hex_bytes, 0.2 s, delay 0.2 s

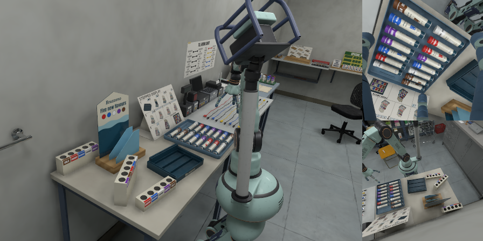R 370 578 1554, 0 100 0, -49 0 -87, 142, tips 0 -82 147, 71 41 147, -71 41 147. Base. Camera 853, 4 41 91, 99 -11 0

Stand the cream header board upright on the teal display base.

7C98477E67EC8138390ED8008998007807B38008807B3800800800800
